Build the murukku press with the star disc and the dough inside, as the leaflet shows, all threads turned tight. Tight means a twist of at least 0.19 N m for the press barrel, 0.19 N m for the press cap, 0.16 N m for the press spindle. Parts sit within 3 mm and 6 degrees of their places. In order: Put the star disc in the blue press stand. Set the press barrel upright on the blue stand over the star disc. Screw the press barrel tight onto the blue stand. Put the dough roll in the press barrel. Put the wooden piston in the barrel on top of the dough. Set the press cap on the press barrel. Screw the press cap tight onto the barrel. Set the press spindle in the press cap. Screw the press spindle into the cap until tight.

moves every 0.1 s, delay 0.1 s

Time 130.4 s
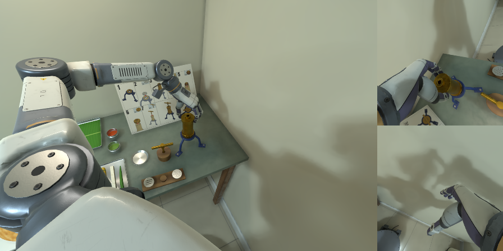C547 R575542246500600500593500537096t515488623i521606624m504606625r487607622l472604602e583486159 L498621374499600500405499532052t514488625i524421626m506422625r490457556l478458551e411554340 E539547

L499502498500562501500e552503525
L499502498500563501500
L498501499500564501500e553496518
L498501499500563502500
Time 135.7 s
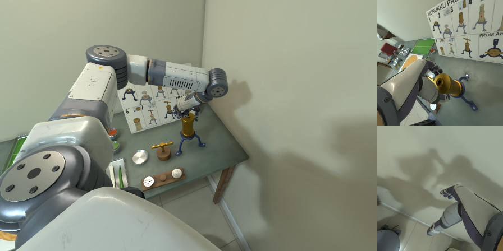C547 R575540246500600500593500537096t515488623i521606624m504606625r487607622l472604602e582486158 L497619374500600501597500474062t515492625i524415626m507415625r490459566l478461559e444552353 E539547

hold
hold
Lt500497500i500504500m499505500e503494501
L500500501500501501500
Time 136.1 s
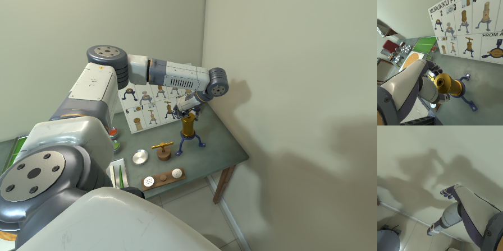C547 R575540246500600500593500537096t515488623i521606624m504606625r487607622l472604602e583486158 L497619374500600500597500476062t515492625i524415626m507415625r490459566l478461559e444553353 E539547

Lt500497500i500504500m500505500e503491499
L500501500500501500500t500501500i500505500m500505500
L500500500500502500500i500505500m500501500
L500500500500504500500t500500499i500500499
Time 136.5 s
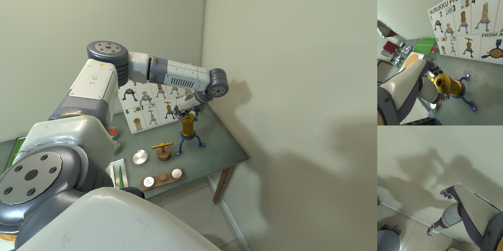C547 R575541246500600500593500537096t515488623i521606624m504606625r487607622l472604602e583486159 L497620374500600500597500475056t515491625i524419626m506420626r490459566l478461559e445550353 E539547

L501500500500508500500t500491499i499502499m500504499r500500499l501500499
L501500500500515500500t501483498i499506499m500508498r500500497l501500497
L500500500500533500500t501479498i499510499m500510497e484493497
Re501499500 L500500501500551500500t500481498r500500497l501500497
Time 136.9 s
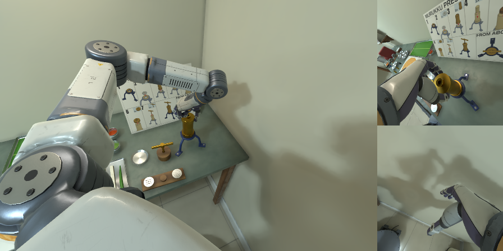C547 R575541246500600500593500537096t515488623i521606624m504606625r487607622l472604602e583486159 L497620374500600500593500463054t515489624i523420625m506421625r490459565l479461558e444550353 E539547

L500500500500560499500t500479497i499512499m500513497r500500497
L500500500500561499500l501499498
L500500500500561500500r500500497l500500498
L500500499500562500500m500512498l500500498
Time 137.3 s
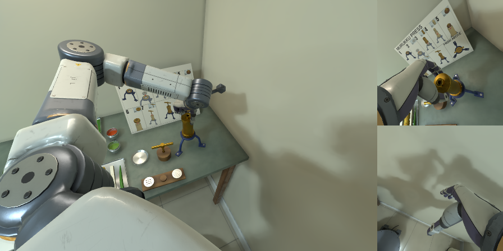C547 R575541246500600500593500537096t515488623i521606624m504606625r487607622l472604602e583486159 L497621374500600500540500409052t515488624i524421625m506421625r490459561l479461555e428549348 E539547

L499500499500558500500
L499500499500554499500r500499497l500499498
L499500499500548499500
L499500499499541499500
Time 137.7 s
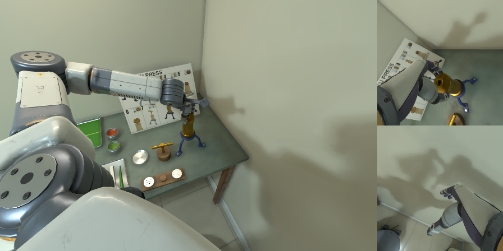C547 R575541246500600500593500537096t515488623i521606624m504606625r487607622l472604602e583486158 L497621374499600500459500409052t515488624i524421625m506421626r490459558l479460553e408551337 E539547

L499500499499537500500
Re500500499 L499500499499535500500t500480497r499499499l500499499e495497496
L498500500499535500500
L498500500499535500500
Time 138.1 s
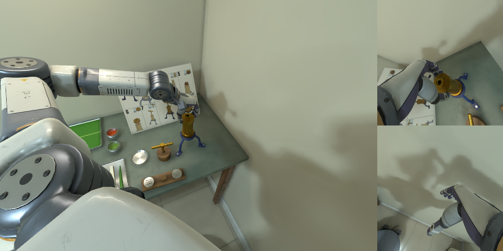C547 R575541246500600500593500537096t515488623i521606624m504606625r487607622l472604602e583486158 L497621374500600501417500445052t515488624i524420625m506421626r490458557l478459551e402551333 E539547

L498500500499534500500
L498500500499535500500
L499500500499537500500e519495513
L499500500498539500500
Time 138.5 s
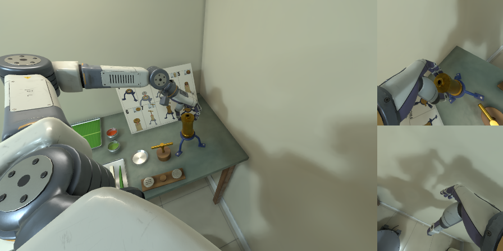C547 R575541246500600500593500537096t515488623i521606624m504606625r487607622l472604602e583486159 L497621374500600501400500491052t515488624i524420625m506421626r490458556l478459551e404550335 E539547

L498500500499545501500
L498500500499553501500
L499500501499559501500e551500527
L499500501498561501500
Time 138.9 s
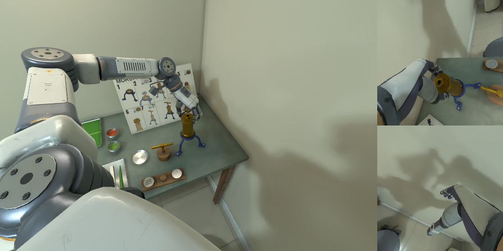C547 R575541246500600500593500537096t515488623i521606624m504606625r487607622l472604602e583486159 L497621374500600501415500553052t515487624i524420625m506420626r490458556l478459551e416550343 E539547

L499500501499562501500e555499520
L499500501499563501500
L499500501500562502500e548498511
L499500501500562502500e541496507
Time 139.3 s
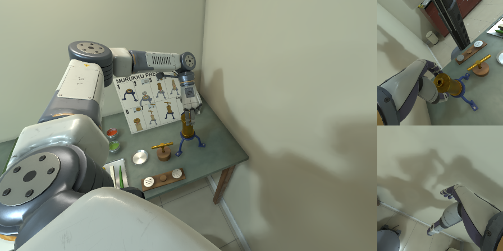C547 R575541246500600500593500537096t515488623i521606624m504606625r487607622l472604602e583486159 L497621374501600500487500599052t515487624i524420625m506421626r490458556l478459551e437550352 E539547

L499500501500555502500
L500500501500546501500e522492502
L500500500500530501500
L500500500500514501500
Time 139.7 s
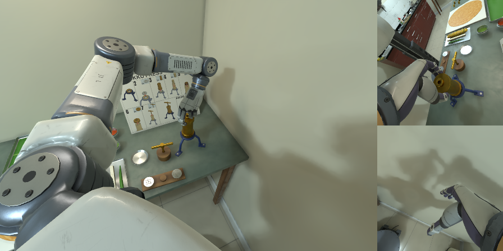C547 R575541246500600500593500537096t515488623i521606624m504606625r487607622l472604602e583486159 L497621374500600500561500580052t514488624i524421625m505421626r490458556l478459551e450548354 E539547

hold
hold
hold
Lt500490499i500506499m501507498
L500500501500499499500t500499500i499500500m500501500
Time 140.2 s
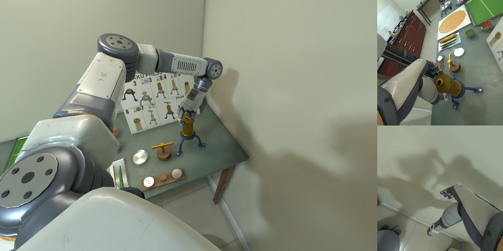C547 R575541246500600500593500537096t515488623i521606624m504606625r487607622l472604602e583486159 L497621374499600500570501571052t514488624i524421625m506421626r490458556l478459551e452547354 E539547

L500500501500498499500t500502500i500498500m500498500
L500500501500496500500t500504500i500496500m500496500
L500500500500492500500t500504500i500496500m500496500
L500500500500485500500t500502500
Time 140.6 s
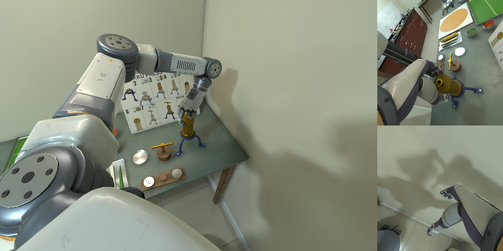C547 R575541246500600500593500537096t515488623i521606624m504606625r487607622l472604602e583486159 L497621374500600500567500574059t514492624i524417625m506418626r490458556l478459551e451547354 E539547

L500500500500467500500t501500500m500497500r500501502l500501502
L499500500500450500500m500499500r500502506l501502505e477504497
L499500500500441500500t501499500
L499500500500439500500
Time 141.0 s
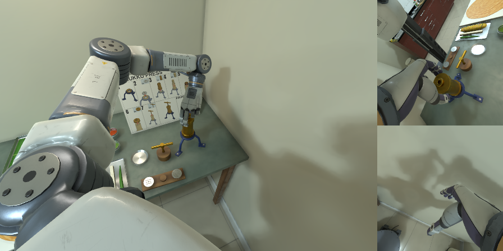C547 R575541246500600500593500537096t515488623i521606624m504606625r487607622l472604602e583486159 L497621374500600500520500598063t514493624i523415625m506415626r490460560l478461554e446549353 E539547

L500500500500438499500r500500502l500500502e452502488
L500500500500439499500m501500499r500500502
L500499499500439499500l500500502e447498479
L500499499500440499500r500500502
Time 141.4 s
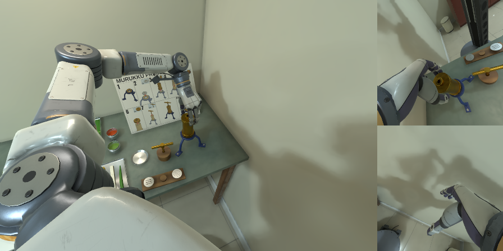C547 R575541246500600500593500537096t515488623i521606624m504606625r487607622l472604602e583486159 L497621374499600500438500578062t515492624i523415625m506415625r490460563l478461557e428550349 E539547

L500499499500444499500r500500502l501500502
L500500499501450499500r500500502
L500500499501455499500
L501499500501460499500l500500501
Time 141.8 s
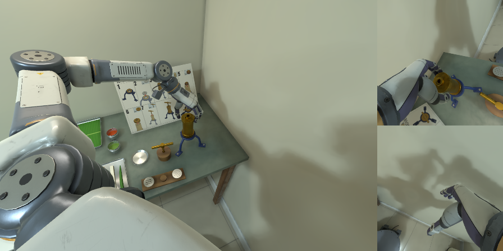C547 R575541246500600500593500537096t515488623i521606624m504606625r487607622l472604602e583486159 L497621374500600500401500512062t515492624i523415625m507415625r490460566l479461559e410550339 E539547

L500500499500464500500e486499488
L501500499500466500500
L501500499500466500500
L500500500500466500500
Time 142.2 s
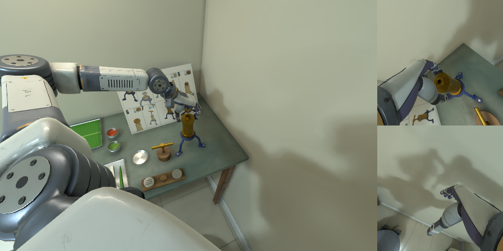C547 R575541246500600500593500537096t515488623i521606624m504606625r487607622l472604602e583486159 L497621374500600500407500462062t515492624i523415625m507415625r490460566l479461560e403550334 E539547

L500500501500466500500
L500500501500464499500
L501499501500460499500
L501500501500457500500e522495516
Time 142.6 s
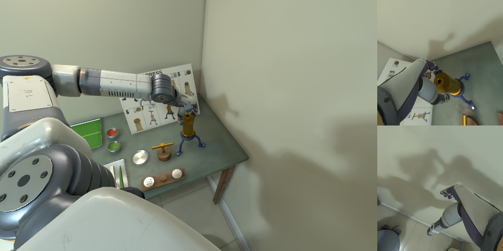C547 R575541246500600500593500537096t515488623i521606624m504606625r487607622l472604602e583486159 L497621374500600500437500422062t515492624i523415625m507415625r490460566l479461560e403551334 E539547

L501500501500452500500
L501500501500445501500
L500500500500439501500e556493530
L501500500500439501500
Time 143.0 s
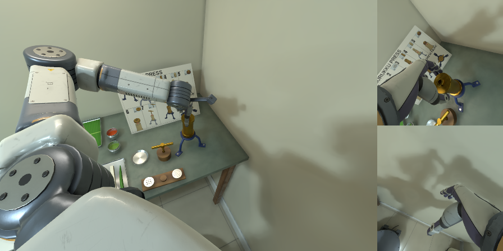C547 R575541246500600500593500537096t515488623i521606624m504606625r487607622l472604602e583486159 L497621374501600500504500400062t515492624i523415625m507415625r490460566l479461560e415549342 E539547

L501500500500438501500
Re500502500 L500501500499438501500e551505516
L500500499499445501500
L500500499499455501500
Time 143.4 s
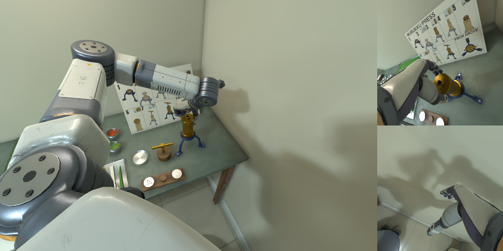C547 R575542246500600500593500537096t515488623i521606624m504606625r487607622l472604602e583486159 L497621374501600501579500439062t515492624i523415625m507415625r490460566l479461560e436549351 E539547

L500500499499470501500
L500500500500486501500
L500500500500496500500
hold
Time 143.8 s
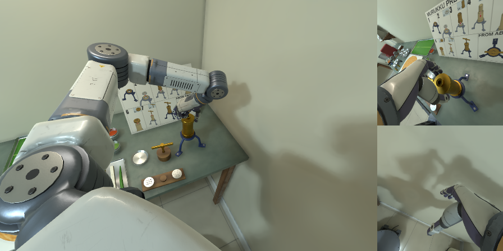C547 R575541246500600500593500537096t515488623i521606624m504606625r487607622l472604602e583486159 L497621374499600501596501471062t515492624i523415625m507415625r490460566l479461560e445551353 E539547

hold
L500500500499501500500t500494500i500505500m500505500
L499500500
L499500500500502500500t500495500i500505500m500505500
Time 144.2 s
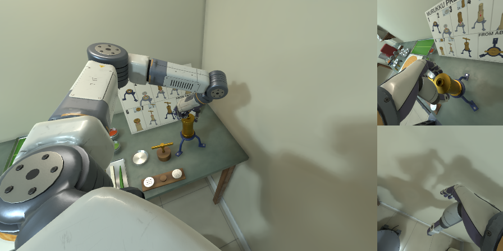C547 R575541246500600500593500537096t515488623i521606624m504606625r487607622l472604602e583486159 L497621374500600500595500470057t515490624i523418625m507418625r490460566l479461560e445551353 E539547

L499500500500503500500t500501500i501500500m500501500
L500500500500508500500t500492500i500503500m500502500r500500499l500500499e496495499
L500500500500516500500t500483498i499507499m500506499r500500497l501500497
L500500500500534500500t501477497i499510499m499509498
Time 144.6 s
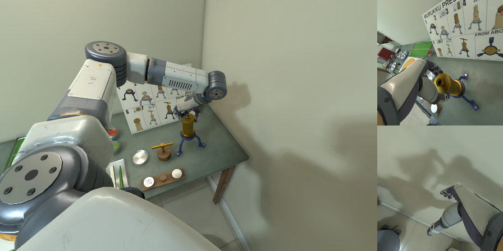C547 R575541246500600500593500537096t515488623i521606624m504606625r487607622l472604602e583486159 L497621374500600500593500462055t515489624i524419626m507419625r490460565l478461559e444550353 E539547

L499500500500550500500r500500497l501499497e468493493
Re501499500 L499500500500559500500t501478497i499511499m500510498r500500497
L499500500500561499500l500500498e448496482
Re500505500 L499500500500562499500t500478497r500500497l500500498
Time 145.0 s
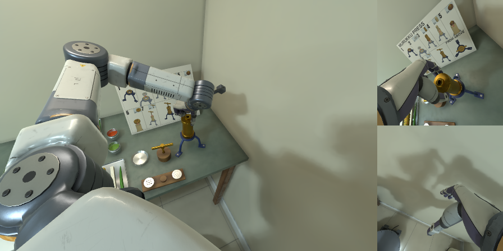C547 R575542246500600500593500537096t515488623i521606624m504606625r487607622l472604602e583485159 L497621374499600499546500411053t516488624i523420625m506420625r490460561l479460556e432548350 E539547

L499500500500562500500
L499500499500558500500r500499497l500499498
L499501499500553499500
L499500499500547499500
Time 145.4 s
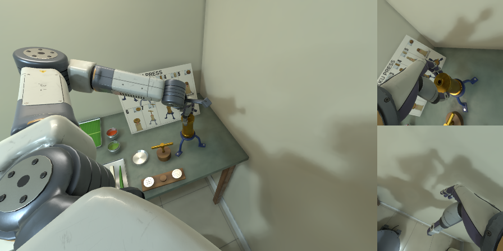C547 R575541246500600500593500537096t515488623i521606624m504606625r487607622l472604602e583486159 L497621374499600500464499407053t516487625i524419626m506419625r490460558l478460553e411549340 E539547

L499500500500541499500t499480497i499513498m500511498r500499498l500499498
L500501500500537499500
L499501500499536499500
L499500500499534500500r500498499
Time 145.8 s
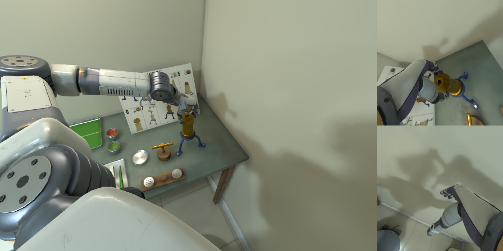C547 R575541246500600500593500537096t515488623i521606624m504606625r487607622l472604602e583486159 L497621374499600501418500442053t514487624i524419625m506419625r490459556l478459551e402551334 E539547

L499500500499534500500
L499501500499534500500
L499501500499536499500
L499500500499540500500
